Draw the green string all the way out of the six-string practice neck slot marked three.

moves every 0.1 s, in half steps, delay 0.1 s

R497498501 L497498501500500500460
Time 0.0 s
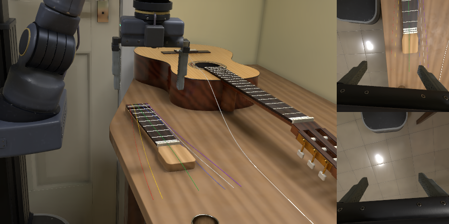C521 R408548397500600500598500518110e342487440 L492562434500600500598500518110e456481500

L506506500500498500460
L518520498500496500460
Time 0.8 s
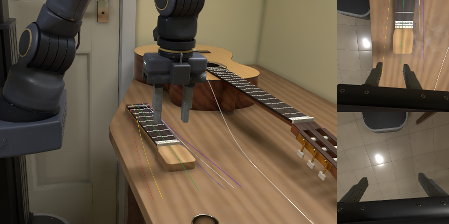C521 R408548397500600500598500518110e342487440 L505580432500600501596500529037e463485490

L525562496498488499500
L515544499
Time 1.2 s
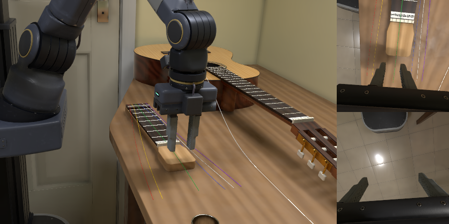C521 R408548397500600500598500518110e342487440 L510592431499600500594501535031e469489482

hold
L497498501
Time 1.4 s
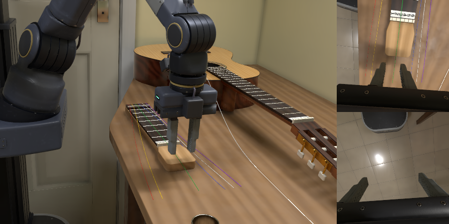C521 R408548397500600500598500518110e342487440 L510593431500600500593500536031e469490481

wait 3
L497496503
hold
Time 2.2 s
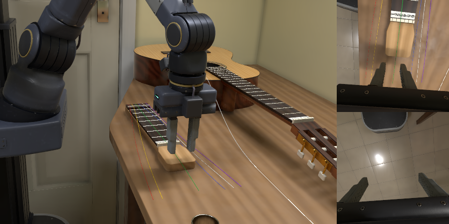C521 R408548397500600500598500518110e342487440 L510593431500600500593500536031e469489481

L505510493
L512524485
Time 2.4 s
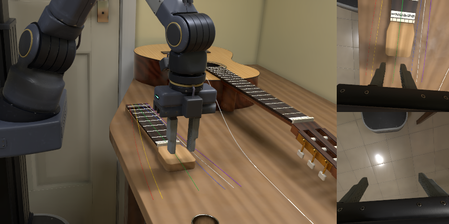C521 R408548397500600500598500518110e342487440 L510593431500600500593500536031e469489481

L512538483
L510544489498500499500
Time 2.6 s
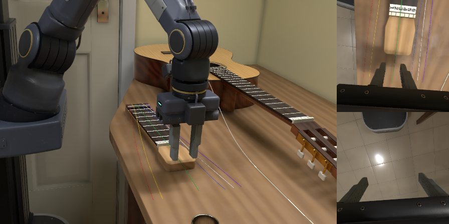C521 R408548397500600500598500518110e342487440 L512597429500600500593500536031e471491479

L506536494
L501522498
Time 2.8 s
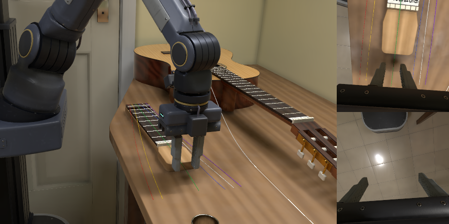C521 R408548397500600500598500518110e342487440 L513602428500600500593500536031e473494476

L498510499
hold
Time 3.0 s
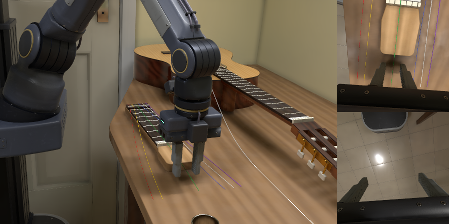C521 R408548397500600500598500518110e342487440 L513604427500600500593500536031e474495475

hold
L497496501500500500469
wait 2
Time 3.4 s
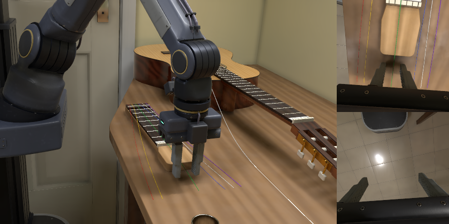C521 R408548397500600500598500518110e342487440 L513604427500600500593500536031e474495474

hold
hold
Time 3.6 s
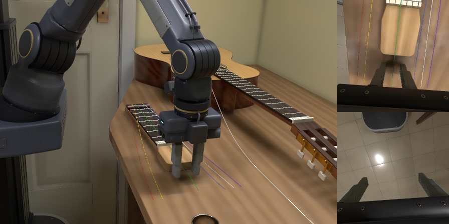C521 R408548397500600500598500518110e342487440 L513604427500600500593500536027e474495474

hold
hold
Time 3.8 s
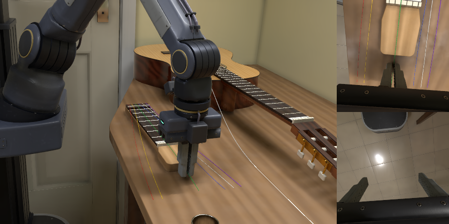C521 R408548397500600500598500518110e342487440 L513604427500600500593500536000e474495474

hold
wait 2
L499488504
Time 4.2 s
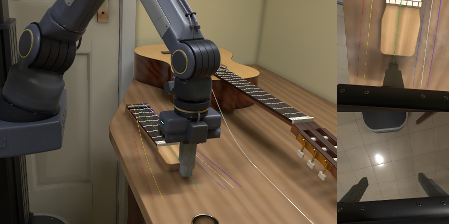C521 R408548397500600500598500518110e342487440 L513604427500600500593500536000e474495474

L499476504500502500500
L495462502
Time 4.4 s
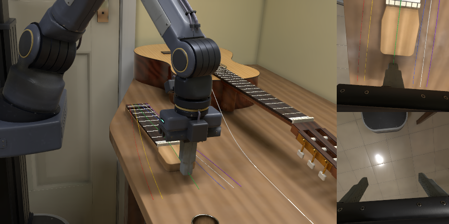C521 R408548397500600500598500518110e342487440 L513603428500600500593500536000e474495475

L492456499500502500500
L480460497500506500500
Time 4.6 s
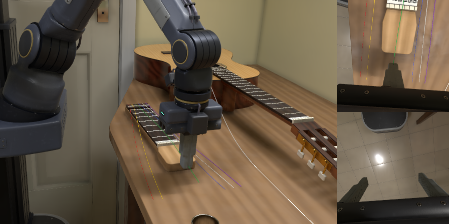C521 R408548397500600500598500518110e342487440 L512598428500600500594500535000e473493476

L472470495500510500500
L480484497
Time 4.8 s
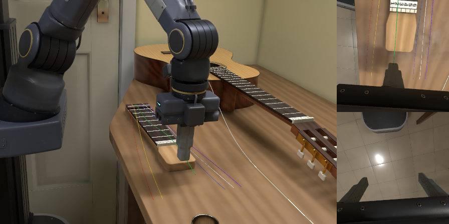C521 R408548397500600500598500518110e342487440 L510594427500600500595500532000e471491478

hold
L497498501
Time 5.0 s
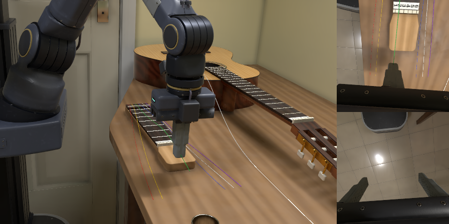C521 R407548397500600500598500518110e342487440 L508593427500600500595500530000e470490479

hold
L494498500500502500500
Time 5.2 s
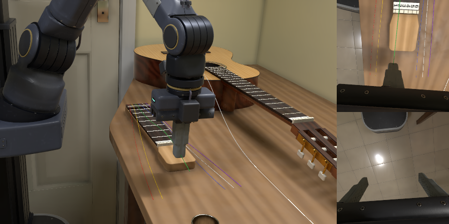C521 R408548397500600500598500518110e342487440 L509593427500600500595500531000e470490479

L476500496500508500500
L459504490500514500500
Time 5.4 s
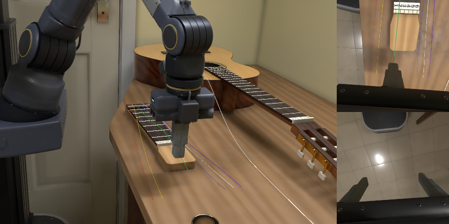C521 R408548397500600500598500518110e342487440 L508593426500600500596500529000e470490479

L447516488502516501500
L449532489504516501500
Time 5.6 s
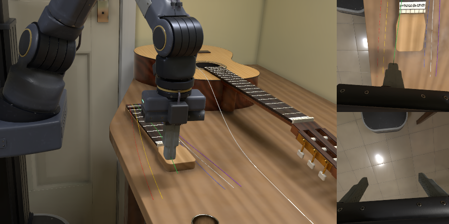C521 R407548397500600500598500518110e342487440 L503594425500600500597500524000e469490479

L463540491506512502500
L476542496504508501500
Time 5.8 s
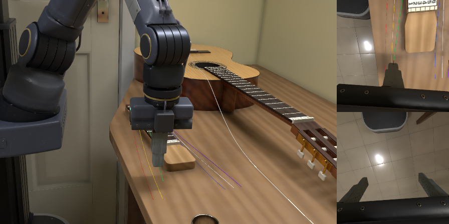C521 R407548397500600500598500518110e342487440 L498599424499600502598500518000e469490477

L487532500504504499500
L495520502
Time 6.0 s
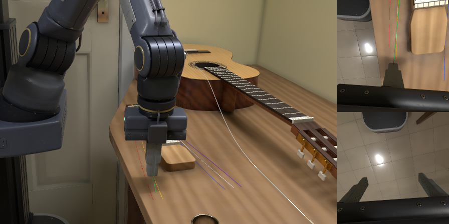C521 R408548397500600500598500518110e342487440 L496603423499600504599500516000e470492474

L499508502
hold
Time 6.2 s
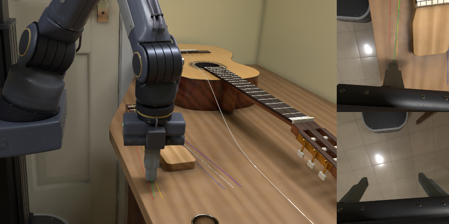C521 R408548397500600500598500518110e342487440 L495605423499600505599500516000e470493472

hold
hold
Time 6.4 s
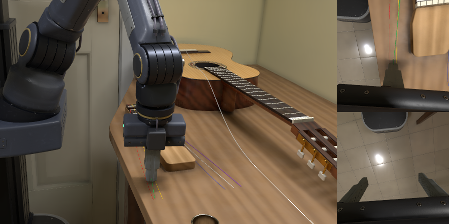C521 R408548397500600500598500518110e342487440 L496605423499600505599500516000e471493472

L497498501500500500518
hold
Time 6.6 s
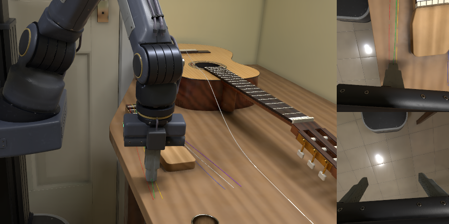C521 R408548397500600500598500518110e342487440 L496605423499600505599500516000e471493472

hold
hold
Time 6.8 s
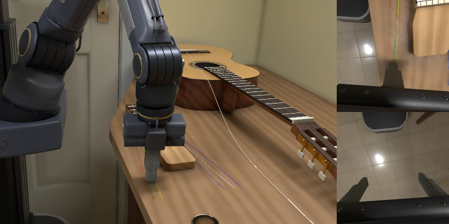C521 R408548397500600500598500518110e342487440 L496605423499600505599500516000e471493472

hold
hold
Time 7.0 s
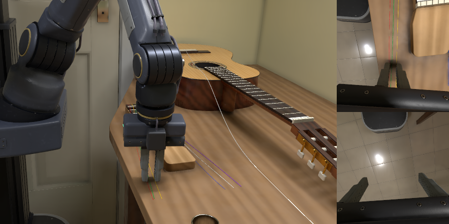C521 R408548397500600500598500518110e342487440 L496605423499600505599500516018e471493472

L497486503
L496462505
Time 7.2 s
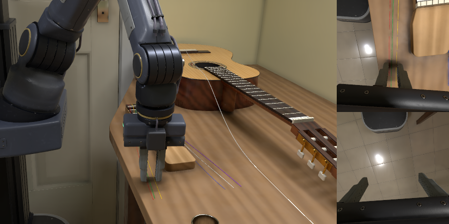C521 R408548397500600500598500518110e342487440 L496605423499600505599500516018e471493472

L494436513500500500540
L492418523500500500540
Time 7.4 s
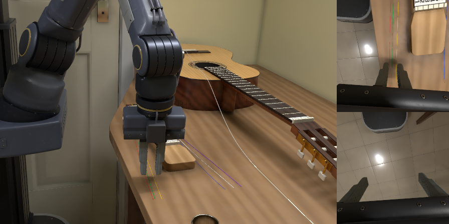C521 R408548397500600500598500518110e342487440 L495600424499600505599500516025e469492474

L486408535500500500538
L482408545
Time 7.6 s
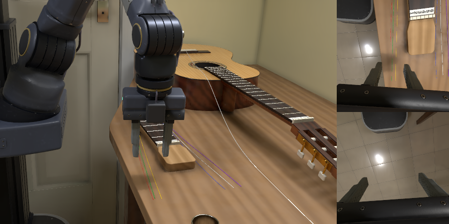C521 R408548397500600500598500518110e342487440 L494591427499600505599500516054e466488480

L483424543
L486444535
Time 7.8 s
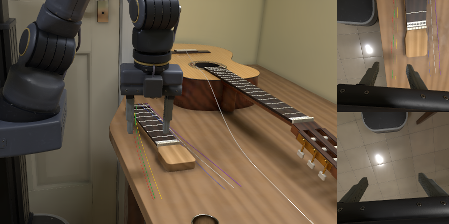C521 R407548397500600500598500518110e342487440 L492581432499600504599500516059e462485488

L490466522
hold
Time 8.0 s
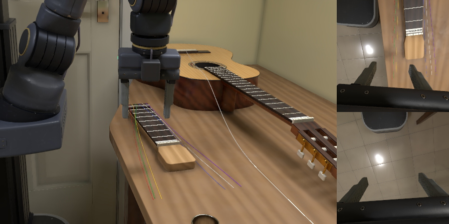C521 R407548397500600500598500518110e342487440 L491576435499600504599500516070e459483494

L499496504
hold
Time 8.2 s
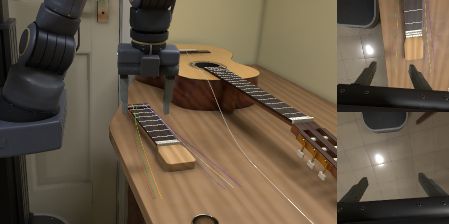C521 R408548397500600500598500518110e342487440 L491575435499600505599500516070e458482495

hold
hold
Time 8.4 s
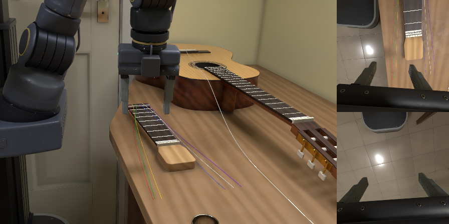C521 R408548397500600500598500518110e342487440 L491575435499600505599500516070e458482495

hold
hold
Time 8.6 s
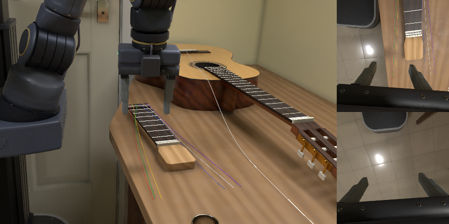C521 R408548397500600500598500518110e342487440 L491575435499600505599500516070e458482495

hold
hold
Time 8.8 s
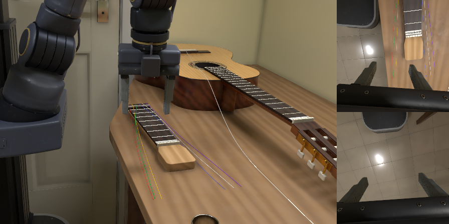C521 R408548397500600500598500518110e342487440 L491575435499600505599500516070e458482495

hold
hold
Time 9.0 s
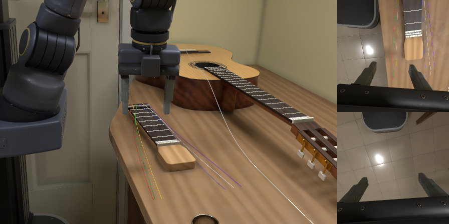C521 R408548397500600500598500518110e342487440 L491575435499600505599500516070e458482495

done
